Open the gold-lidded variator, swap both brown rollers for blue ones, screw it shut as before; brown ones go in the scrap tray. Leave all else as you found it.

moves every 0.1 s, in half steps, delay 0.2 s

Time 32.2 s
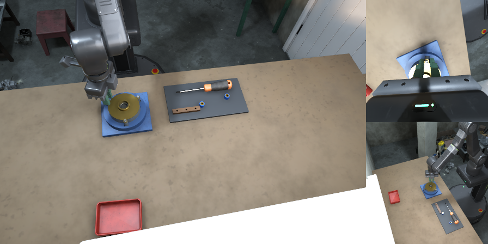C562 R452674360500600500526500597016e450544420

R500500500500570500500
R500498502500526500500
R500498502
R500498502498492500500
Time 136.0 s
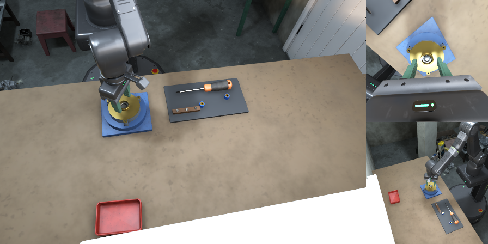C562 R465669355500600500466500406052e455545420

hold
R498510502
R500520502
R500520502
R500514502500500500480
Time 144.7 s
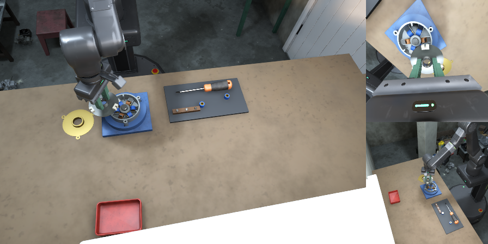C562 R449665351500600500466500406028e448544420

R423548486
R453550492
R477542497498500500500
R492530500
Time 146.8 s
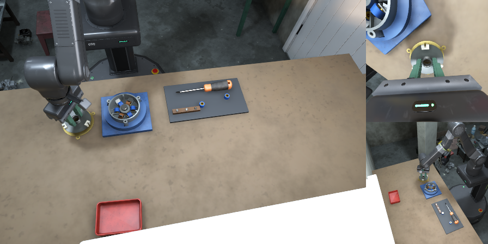C562 R427683346500600500466500406028e438553405

hold
hold
hold
hold
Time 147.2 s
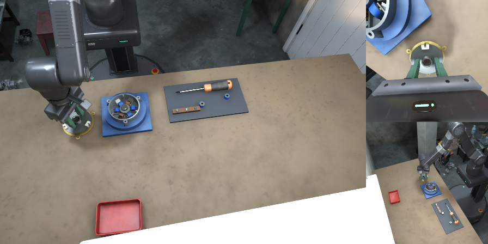C562 R427684346500600500466500406038e438553404

hold
R500480502
R503460503500496500479
R519448510500472500500
R541452518500444500500
R569456526500418500500
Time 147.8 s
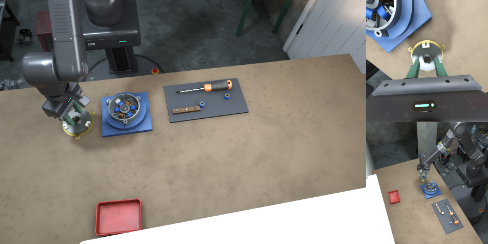C562 R427678347500600500469500405038e438551407

R592462536500402500500
R605472541500396500500
R607482542500396500500
R600492538500402500500
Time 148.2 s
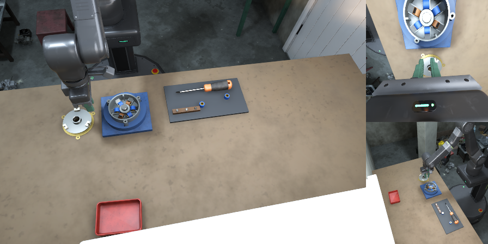C562 R446669354500600500540500409017e446544419

R587500532500414498500
R565508525502434498500
R543514519502452500500
R523516511500468500500
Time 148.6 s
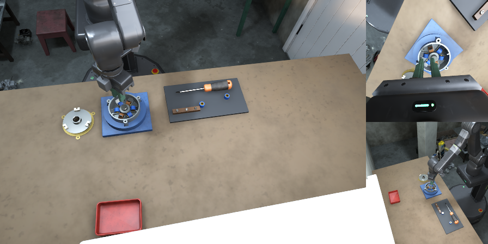C562 R465669361500600500587500451017e454543424

R510514506500482498500
R502508502500492498500
hold
hold
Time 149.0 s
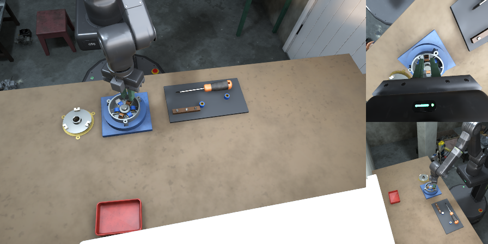C562 R468672362500600500594500465017e457544423

R498498502
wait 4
R498500502
R498506502
R498510502
R498510502
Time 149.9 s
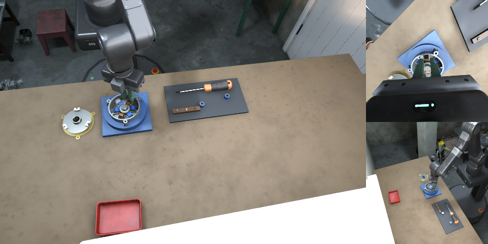C562 R468672362500600500594500466017e457544423

R500510502
R500510500
R498510500
R497510503
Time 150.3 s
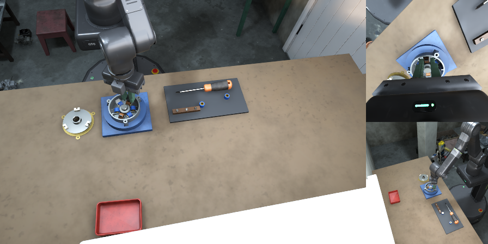C562 R468675362500600500594500466017e457545421

R497510503
R498510502
R498510502
R498510502
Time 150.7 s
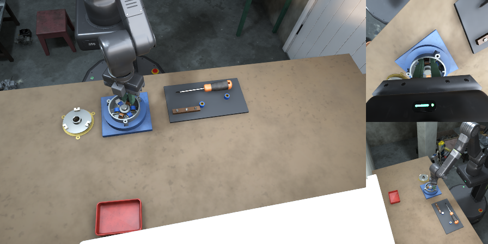C562 R468677362500600500594500466017e458546420

R498508502
hold
hold
hold
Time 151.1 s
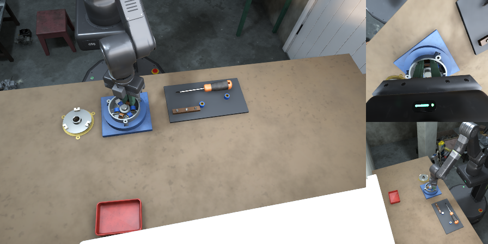C562 R468679362500600500594500466017e459547418

R500498502500500500493
hold
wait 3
R498500502
R498500502500500500495
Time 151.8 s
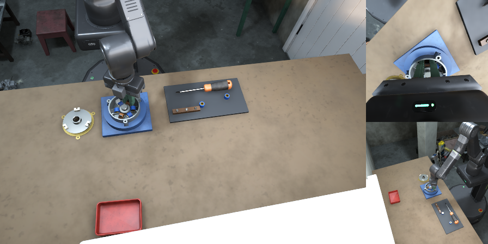C562 R468679362500600500594500466014e459547418

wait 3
R498484502
R498470502
R498458500
R500456498500504500500
R502456481498522498500
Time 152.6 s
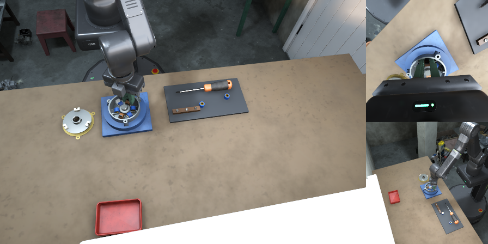C562 R468676363500600500594500466014e458546420

R503460458493544497500
R504470425491566496500
R509478398490582494500
R510490377490592490500
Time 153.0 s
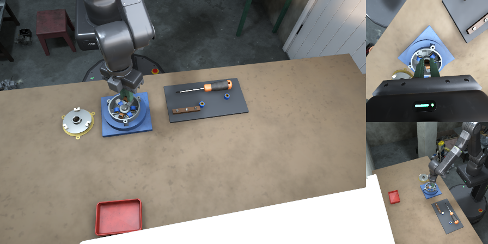C562 R468667358501600498587498450014e455543424

R510496367487600486500
R510502365488604484500
R512504364490602482500
R512510364490602480500
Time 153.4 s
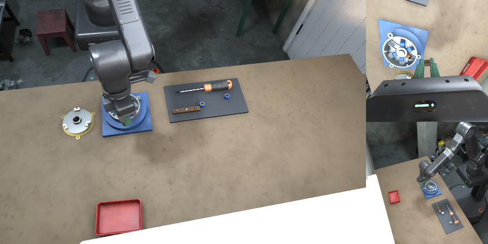C562 R471665329504599488527488405014e457554408

R512514364489602478500
R510518367490600473500
R509520371490596472500
R509522388492586473500
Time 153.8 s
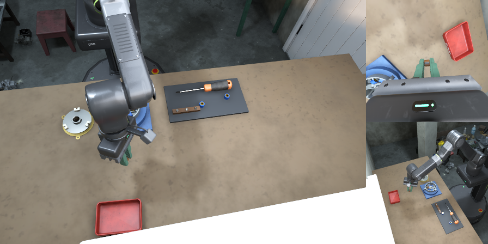C562 R474667300506597478452484414014e460569392

R508522406495572477500
R506522431496556480500
R502522453495540485500
R502516473496526491500
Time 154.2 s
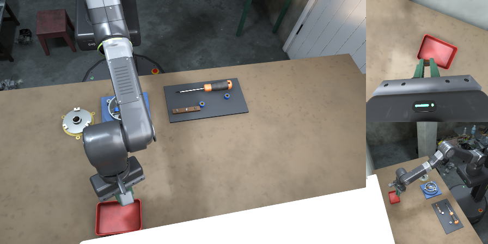C562 R476672279508595471412493452014e461583382

R502512489499516494500
R502506498
hold
hold
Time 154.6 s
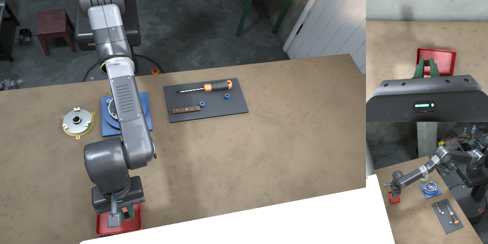C562 R477676272509594467404500473014e461591378

hold
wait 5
R497510505
R495522505
R495528505
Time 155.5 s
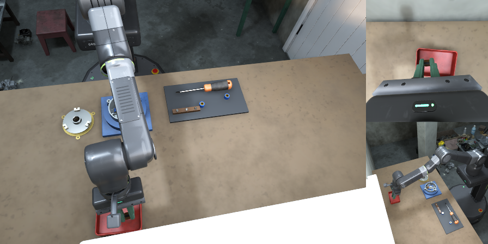C562 R477676271509594467404500473014e461591378

R497524503
R498518502
R500514502498500498510
R500508502498500498508
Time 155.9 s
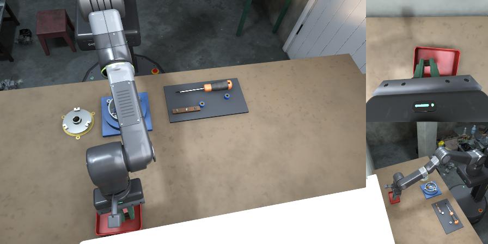C562 R476682272509594468404500473014e461593377

R498500502500500500500
hold
hold
hold
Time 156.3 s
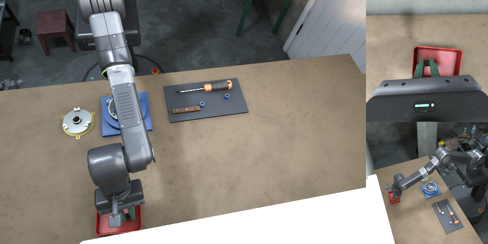C562 R476684272509594467404500473015e461593377

hold
hold
R500480502
R501464506500502498512
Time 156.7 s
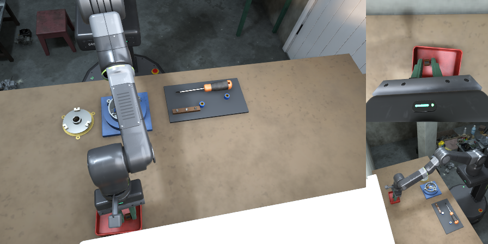C562 R476684272509594467404500473022e461593377

R513458524506510490500
R527464547515520483500
R542470573522528477500
R555478595527534472500
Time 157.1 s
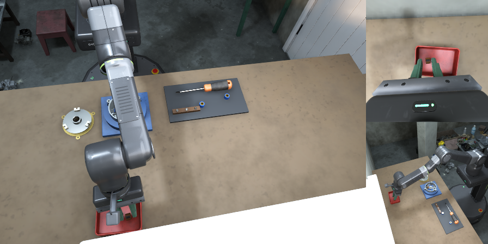C562 R478677275512594470402505479034e461587380

R563484611531540471500
R566488619534542470500
R569492622539542471500
R569494622541542473500
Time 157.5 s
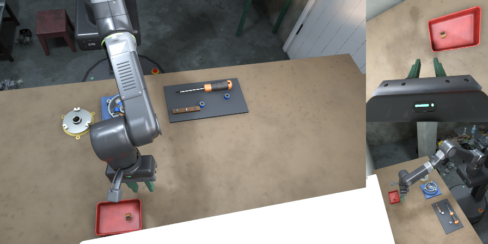C562 R490673296525595483404526508034e463574390

R571496622544542474500
R569498622544540476500
R569502622547540480500
R569502620549540481500
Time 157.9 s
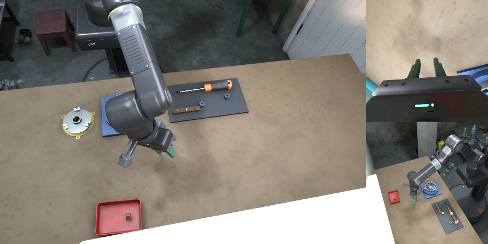C562 R503672319539592499416535542034e464567396

R568504618550536483500
R563508613548534486500
R556510598543530489500
R544512581537524490500
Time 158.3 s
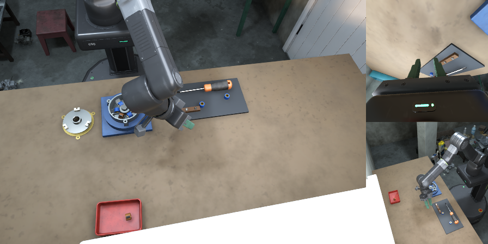C562 R519673347554582518440522577034e468561403

R533514560529516494500
R521514542522512495500
R514512526514508497500
R505510513508504498500
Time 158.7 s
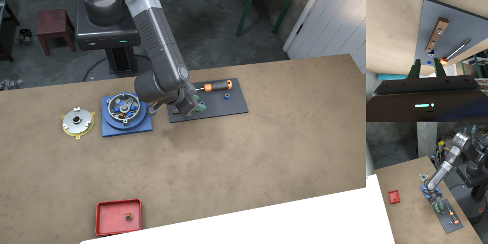C562 R528676362562574527454506588034e470562404

R501506506504502499500
R498500502
hold
hold
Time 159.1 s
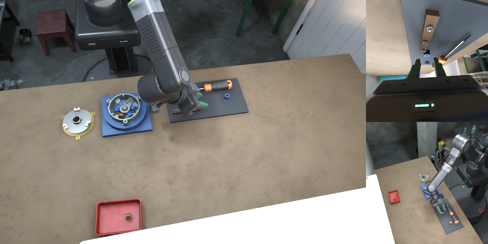C562 R530678365564571530457500591034e472563404

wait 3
R498512502
R498526502
R498526502
R498518500500500500479
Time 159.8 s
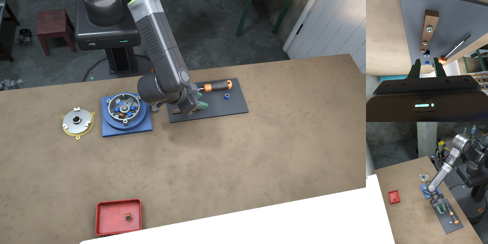C562 R530680365564571530458500591034e472565402

hold
R498502500
hold
hold
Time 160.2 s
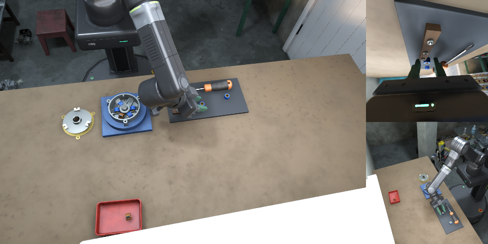C562 R530683365564571530458500591020e473566401

hold
R498500502500500500494
hold
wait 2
R500490502491488496500
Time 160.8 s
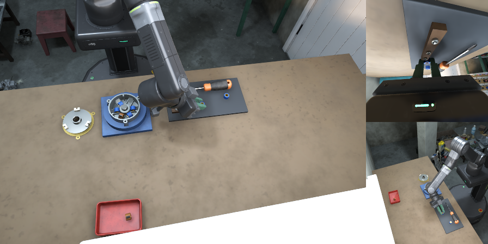C562 R530683365564571530458500591017e473566401

R503478503477474489500
R507474503457454481500
R509478504441436472500
R511482504432426470500
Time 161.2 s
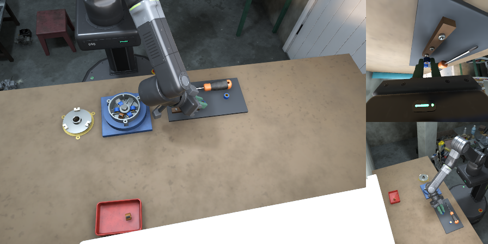C562 R530681365564571530446513583017e473565402

R511484504432424468500
R511488504432424468500
R511490504432424468500
R511494504430424468500
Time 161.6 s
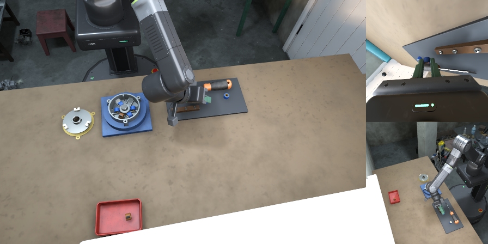C562 R533678366564571530423558527017e473563404

R511496504430424468500
R511500504432424468500
R511502502432424470500
R511506502432424468500
